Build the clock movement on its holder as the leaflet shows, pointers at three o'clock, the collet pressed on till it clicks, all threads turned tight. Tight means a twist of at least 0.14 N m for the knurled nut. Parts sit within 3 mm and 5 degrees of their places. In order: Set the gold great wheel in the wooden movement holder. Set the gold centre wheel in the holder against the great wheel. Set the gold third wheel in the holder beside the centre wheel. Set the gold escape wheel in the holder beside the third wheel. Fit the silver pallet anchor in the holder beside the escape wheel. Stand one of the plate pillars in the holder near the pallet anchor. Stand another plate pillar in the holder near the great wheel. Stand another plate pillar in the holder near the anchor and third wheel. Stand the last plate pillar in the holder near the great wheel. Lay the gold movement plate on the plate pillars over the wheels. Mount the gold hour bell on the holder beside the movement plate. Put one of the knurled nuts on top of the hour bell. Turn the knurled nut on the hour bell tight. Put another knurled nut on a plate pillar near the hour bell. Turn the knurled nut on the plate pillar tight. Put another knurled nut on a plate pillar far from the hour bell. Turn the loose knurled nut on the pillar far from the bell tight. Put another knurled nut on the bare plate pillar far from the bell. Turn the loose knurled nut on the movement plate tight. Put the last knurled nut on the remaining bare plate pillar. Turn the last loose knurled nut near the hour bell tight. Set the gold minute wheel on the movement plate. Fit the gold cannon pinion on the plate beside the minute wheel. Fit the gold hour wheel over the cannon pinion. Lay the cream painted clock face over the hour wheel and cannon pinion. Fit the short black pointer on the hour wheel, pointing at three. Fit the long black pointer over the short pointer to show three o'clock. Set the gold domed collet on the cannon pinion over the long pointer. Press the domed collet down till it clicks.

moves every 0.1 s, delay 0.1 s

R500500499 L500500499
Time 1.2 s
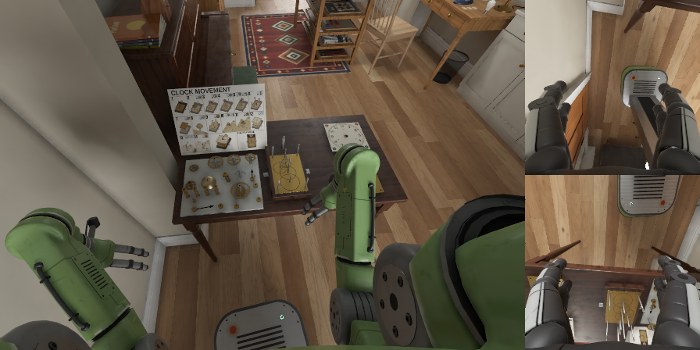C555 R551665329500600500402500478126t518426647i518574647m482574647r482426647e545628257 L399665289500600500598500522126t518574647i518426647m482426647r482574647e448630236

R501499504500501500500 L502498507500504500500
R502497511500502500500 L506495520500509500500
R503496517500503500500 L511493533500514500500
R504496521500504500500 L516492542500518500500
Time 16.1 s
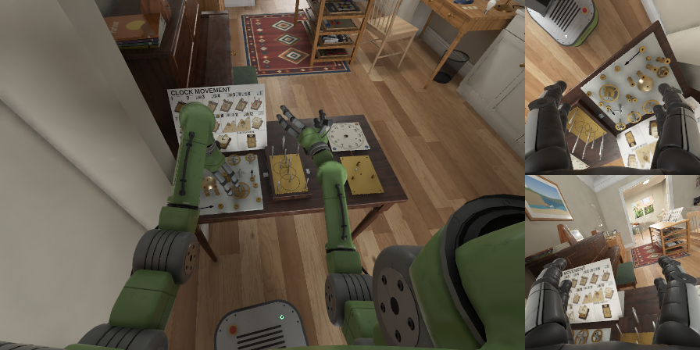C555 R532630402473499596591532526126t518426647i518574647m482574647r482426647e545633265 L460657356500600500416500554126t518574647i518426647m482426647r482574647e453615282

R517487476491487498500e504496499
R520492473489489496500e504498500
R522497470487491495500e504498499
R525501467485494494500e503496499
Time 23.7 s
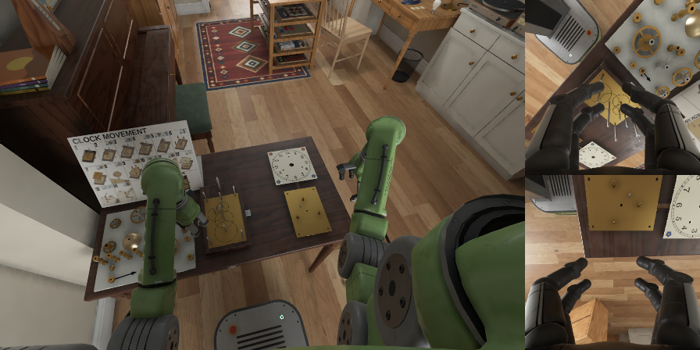C555 R574665353500600500478500598069t518457647i518542647m482542647r482458646e552625282 L445666319500600500416500554024t518521647i518480647m482480647r482520647e447626245

L484515497500513500500e498508497
Re500499501 L476522496500519500500e497512495
L472527494500523500500
L469529493501525500500
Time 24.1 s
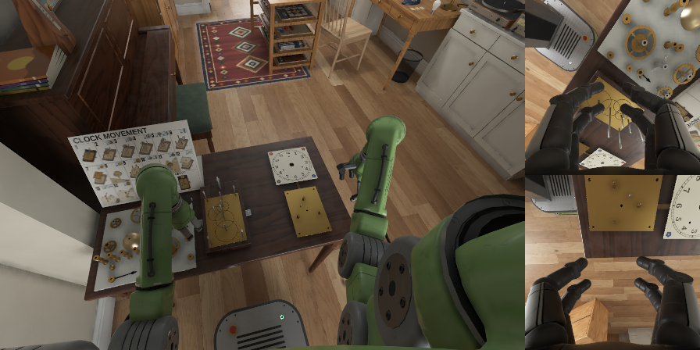C555 R574664353500600500478500598069t518457647i518542647m482542647r482458646e553624283 L439671318500600500426500567024t518520647i518480647m482480647r482520647e447629245

L468529493501526500500
L468529492501526501500
L470527493501524501500
L475522494501520501500
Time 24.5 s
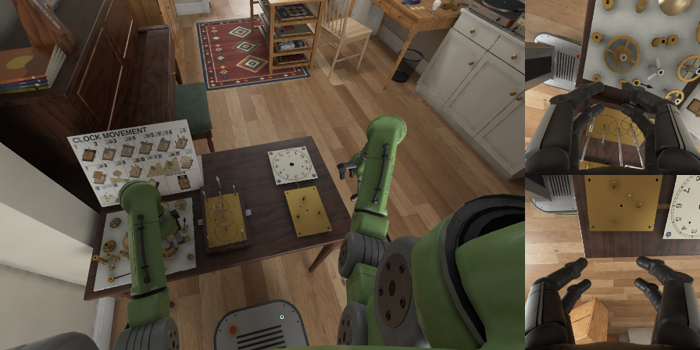C555 R575664353500600500478500598069t518457647i518542647m482542647r482458646e553624283 L426684316501600500456501590025t518520647i518480647m482480647r482520647e446636243

L482517495500515501500
L490514497500508501500
L497511498
L500507498
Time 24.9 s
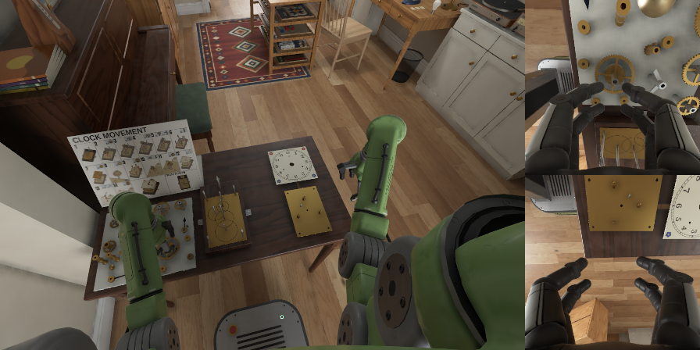C555 R575664353500600500478500598069t518457647i518542647m482542647r482458646e553624282 L417692314500600500478500597025t518520647i518480647m482480647r482520647e445640243

hold
hold
hold
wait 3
L501499500
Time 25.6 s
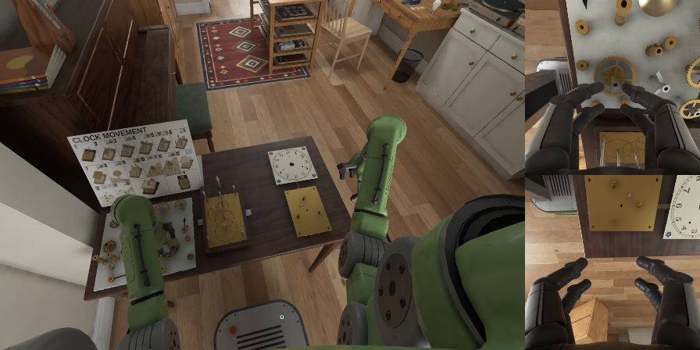C555 R575664353500600500478500598069t518457647i518542647m482542647r482458646e553624282 L417694314500600500478500597025t518520647i518480647m482480647r482520647e445640243

hold
hold
hold
L499505502500491500500
L499509504500484500500
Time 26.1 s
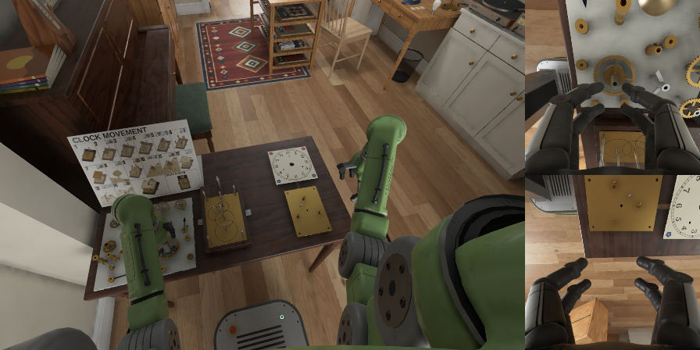C555 R575664353500600500478500598069t518457647i518542647m482542647r482458646e553624282 L418694314500600500478500597025t518520647i518480647m482480647r482520647e445640243

L499512503500488500500
L499512500
L500507499
L500502499501500500500
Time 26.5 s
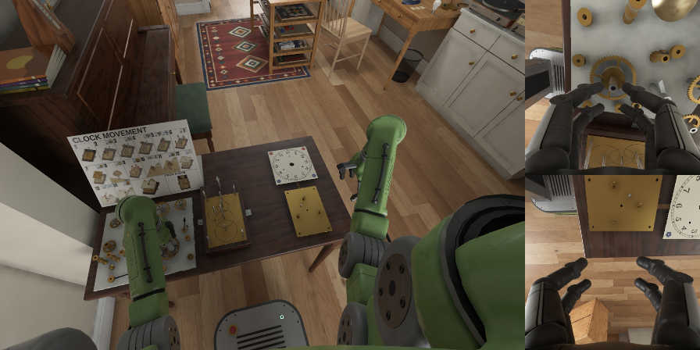C555 R575664353500600500478500598069t518457647i518542647m482542647r482458646e553624282 L417699316500600499463501593025t518520647i518480647m482480647r482520647e445641244

L500499499
hold
hold
hold
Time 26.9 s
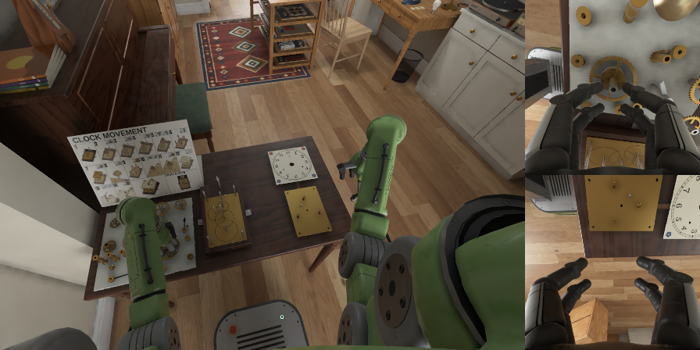C555 R575664353500600500478500598069t518457647i518542647m482542647r482458646e553624282 L417700316500600500463500593025t518520647i518480647m482480647r482520647e445641244

L500500500
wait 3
Lt500494500i500505500m500505500r500495500
hold
Lt500494500i500505500m500505500r500495500
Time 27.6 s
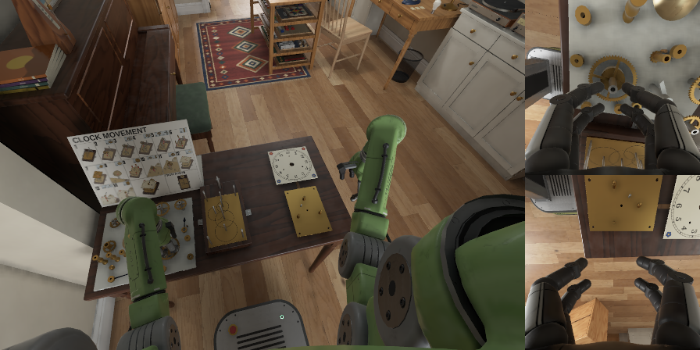C555 R575664353500600500478500598069t518457647i518542647m482542647r482458646e553624282 L417700316500600500463500593022t518519647i518481647m482481647r482519647e445641244

Lt500494500i500506500m500506500r500495500
Lt500495500i500505500m500505500r500495500
Li500506500m500506500r500495500
Lt500500499i500501499m500506500r500495500
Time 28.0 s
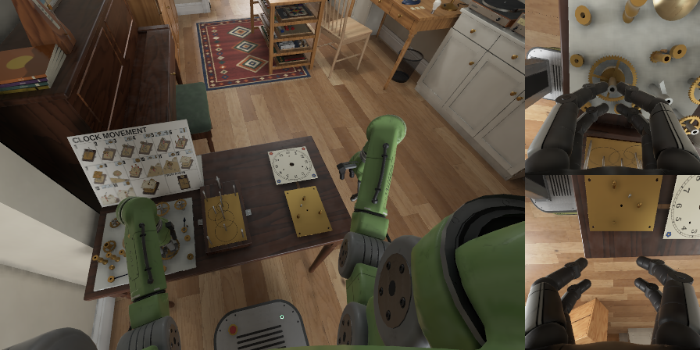C555 R575664353500600500478500598069t518457647i518542647m482542647r482458646e553624282 L417700316500600500463500593010t518512647i518486647m482488647r482513647e445641244

Lm500506500r500495500
Lm500505500r500495500
Lt500496499i500506498m500504498r500497498
Lt500491497i500513495m500510494r500490495
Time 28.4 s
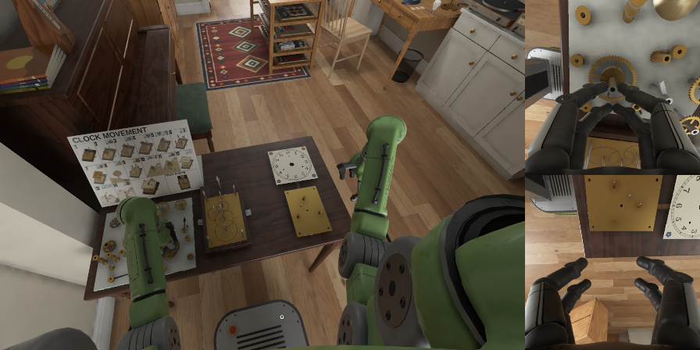C555 R575664353500600500478500598069t518457647i518542647m482542647r482458646e553624282 L417700316500600500463500593011t518513647i518486647m482494647r482508647e445641244

Lt500486494i500520491m500517490r500483491
L500495499t500485493i500521490m500518490r500482490
L500487499
L500480500
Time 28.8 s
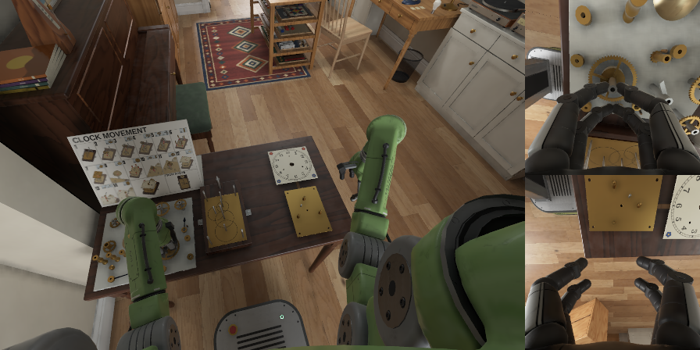C555 R575664353500600500478500598069t518457647i518542647m482542647r482458646e553624282 L417699316500600500463500593007t518511646i518488646m482496646r482506646e445641243

L500476499r500483491
L507477500500503500500
L518479503500507500500
L529480506499511500500
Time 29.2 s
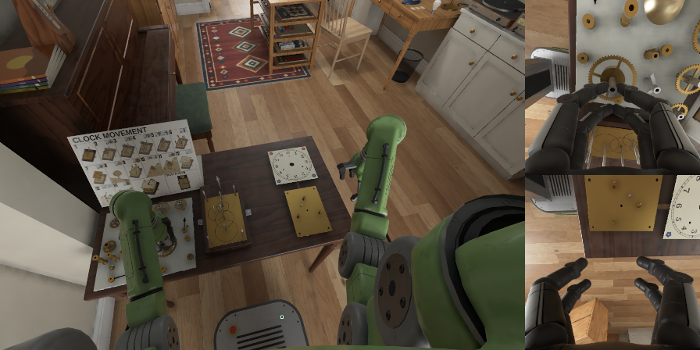C555 R575664353500600500478500598069t518457647i518542647m482542647r482458646e553624282 L419690316500600501464499593007t518511646i518488646m482496646r482506645e445639244

L536477508499513500500
L539475509500515499500
L540475508500516499500
L540475508500516499500
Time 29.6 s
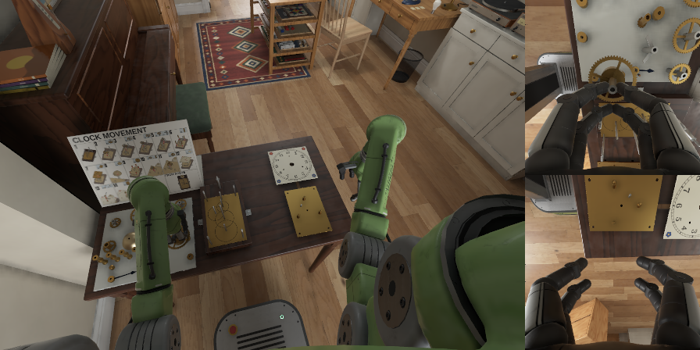C555 R575664353500600500478500598069t518457647i518542647m482542647r482458646e553624282 L433680320500600500482499598007t518511646i518488646m482496646r482506645e446636245

L540475509499515499500
L540476509499515499500e506482515
L542479509500516499500
L542487509500516500500
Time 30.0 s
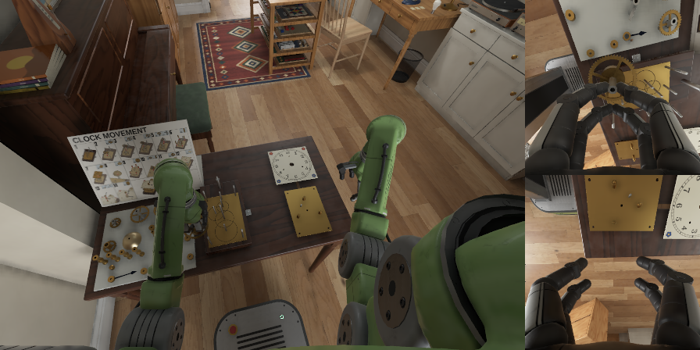C555 R575664353500600500478500598069t518457647i518542647m482542647r482458646e553624282 L450671324500600500505500600007t518511646i518488646m482496646r482506645e448630250

L540498508500515500500
L531508507500512499500
L517518504500507499500
L506521501501503499500
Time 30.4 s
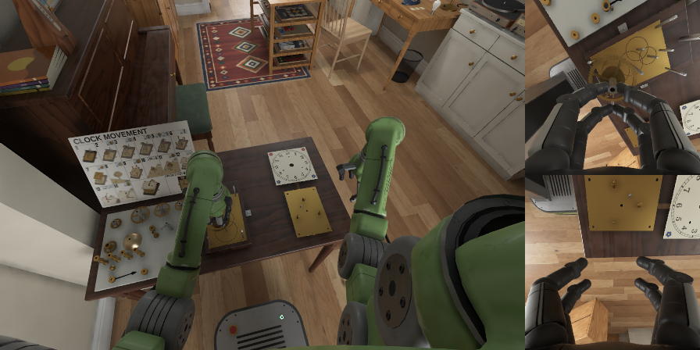C555 R574665353500600500478500598069t518457647i518542647m482542647r482458646e552625282 L467670328499600499527501596007t518511646i518488646m482496646r482506645e452629255

L501519499
L499512498
L499504498
Le499490499
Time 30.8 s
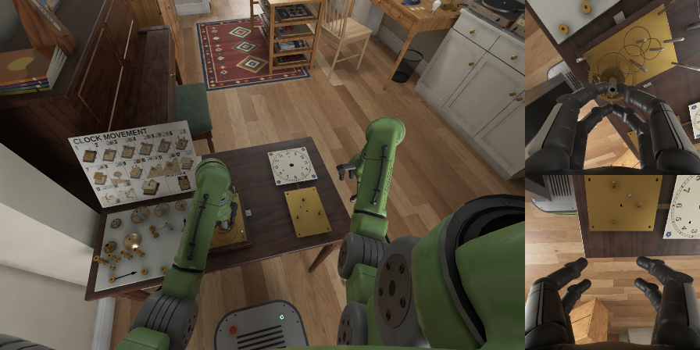C555 R574665353500600500478500598069t518457647i518542647m482542647r482458646e553625282 L469678328500600500530500596007t518511646i518488646m482496646r482506645e452633255

L500500499
hold
hold
L499498500
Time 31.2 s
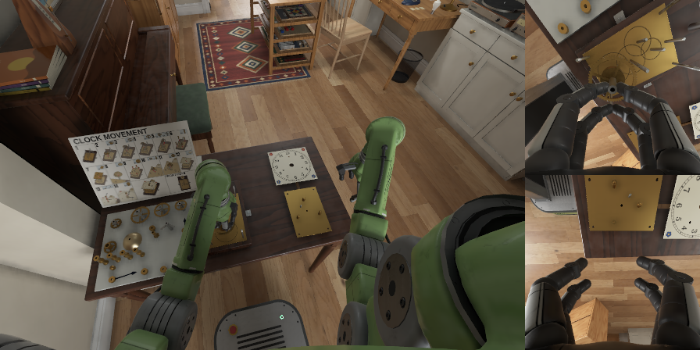C555 R574665353500600500478500598069t518457647i518542647m482542647r482458646e552625282 L469678328500600500529500596007t518511646i518488646m482496646r482506645e452632254

L499499501
L500501500
Re500501501 L500503499e500497501
L500503499
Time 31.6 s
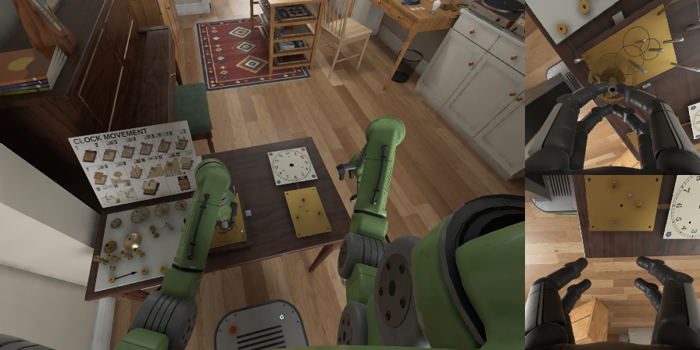C555 R574665353500600500478500598069t518457647i518542647m482542647r482458646e553625282 L469679329500600500529500596007t518511646i518488646m482496646r482506645e452632255

L499503499500500500500
L499503499
L499502499
hold
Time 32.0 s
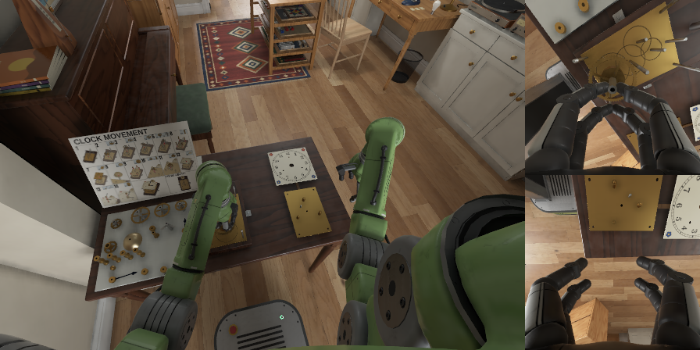C555 R574666353500600500478500598069t518457647i518542647m482542647r482458646e553626282 L469681329500600500529500596007t518511646i518488646m482496646r482506645e452632255

L500500498
hold
hold
L499499499
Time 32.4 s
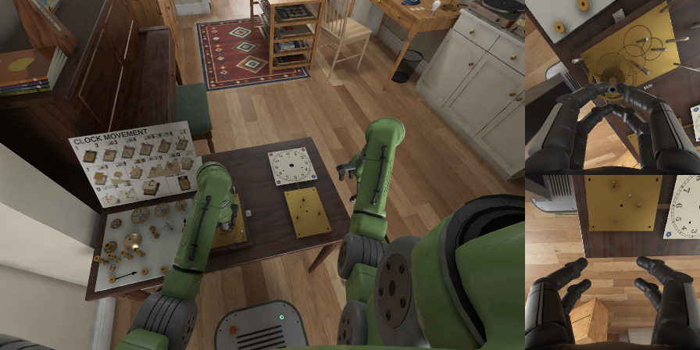C555 R574666353500600500478500598069t518457647i518542647m482542647r482458646e553626282 L469681329500600500529500596007t518511646i518488646m482496646r482506645e452633254

hold
hold
L498499499
hold
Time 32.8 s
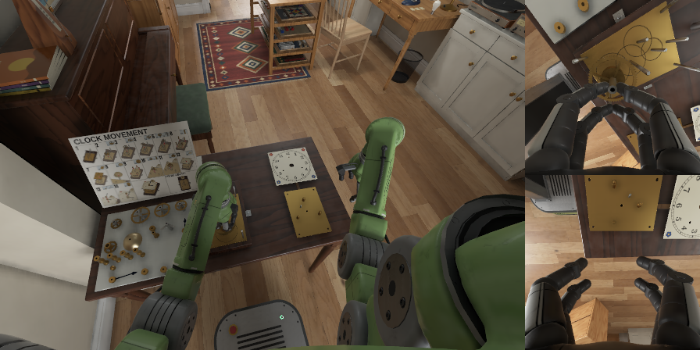C555 R574666353500600500478500598069t518457647i518542647m482542647r482458646e553626282 L469681329500600500529500596007t518511646i518488646m482496646r482506645e452633254

hold
hold
L500502498
L500505499
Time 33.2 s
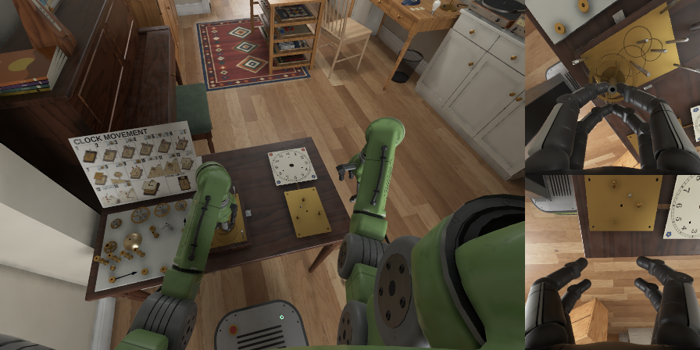C555 R574666353500600500478500598069t518457647i518542647m482542647r482458646e553626282 L468682329500600500529500596007t518511646i518488646m482496646r482506645e452633254

L499510499
L499514499
L500516499
L500516499
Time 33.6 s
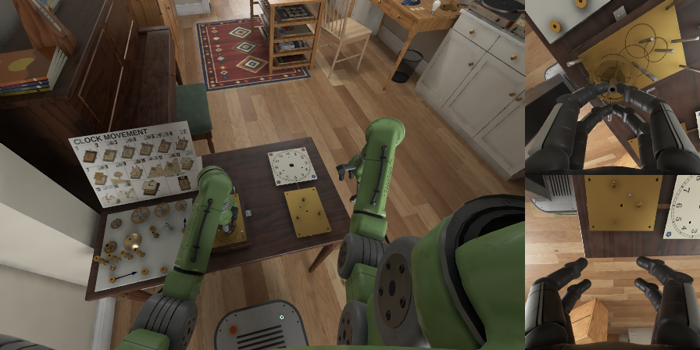C555 R574666353500600500478500598069t518457647i518542647m482542647r482458646e553626282 L468687329500600500529500596007t518511646i518488646m482496646r482506645e452634254

L499517498
L499516498
L499511499
L499506498
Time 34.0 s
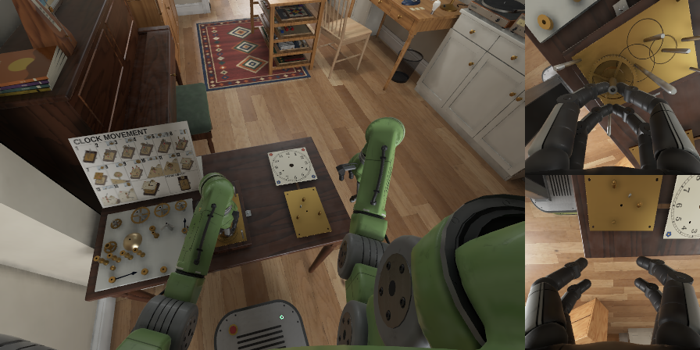C555 R574666353500600500478500598069t518457647i518542647m482542647r482458646e552626282 L468694329500600500529500596007t518511646i518489646m482496646r482506645e452636253

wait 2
Lt500489495i500515494m500513493r500487494
L499499499t500496498i500505498m500505498r500495498
Lt500501500i500499500m500499500r500501500
L499497499t500501500i500499500m500499500r500501500
L499490499t500501500i500498500m500498500r500501500
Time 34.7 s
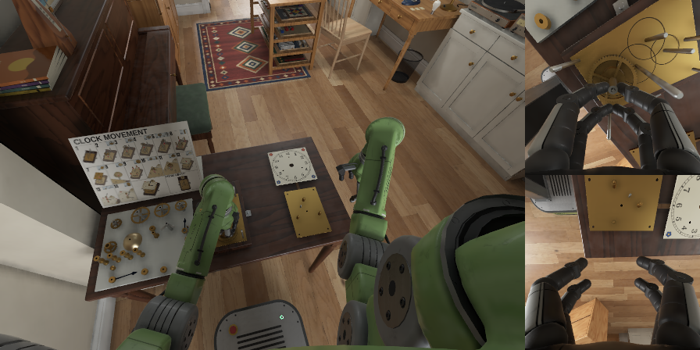C555 R574666353500600500478500598069t518457647i518542647m482542647r482458646e552626282 L468695329500600500529500596009t518513647i518488647m482494646r482507646e452637253

L499481499t500502500i500498500m500498500r500502500
L500472499t500505500i500495500m500493500r500507500
L500468498t500507500i500493500m500488500r500510500
L500469498t500504500i500495500r500509501
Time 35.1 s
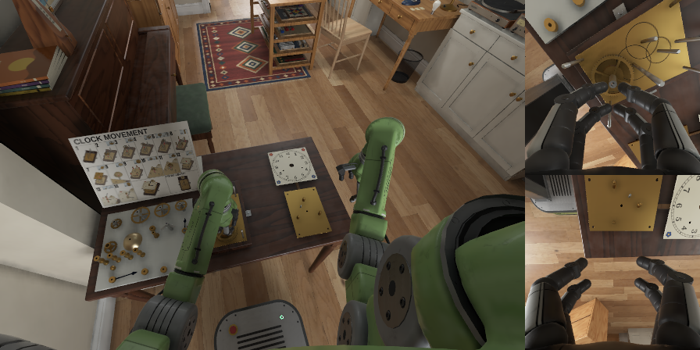C555 R574666353500600500478500598069t518457647i518542647m482542647r482458646e553626282 L468688329500600500529500596015t518516647i518485647m482491646r482510646e452635253

L497473500
L485481503499496500500m500497501
L471489506499491500500r500502500
L459496508500488500500
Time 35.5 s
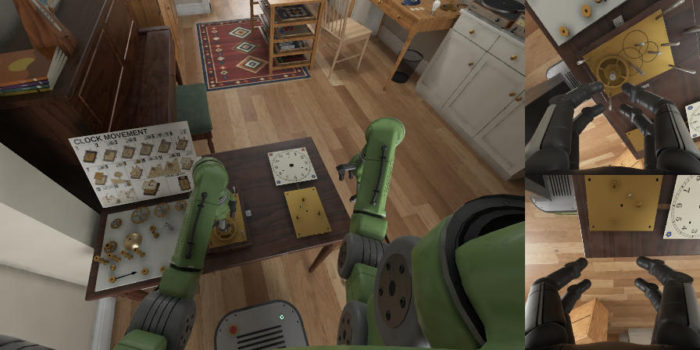C555 R574666353500600500478500598069t518457647i518542647m482542647r482458646e552626282 L466676329500600500527500596024t518520647i518480647m482481646r482519647e452631255

L453500509500487500500
L451505510500486500500
L451509510500486501500
L452512510501486501500
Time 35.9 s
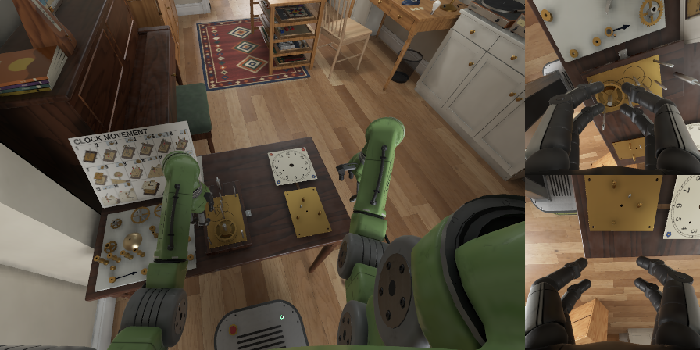C555 R574666353500600500478500598069t518457647i518542647m482542647r482458646e553626282 L447676333501600500508500600024t518520647i518480647m482480647r482520647e448630258

L452512510501486501500
L451512510500486501500
L451511510500485501500
L452511510501486501500
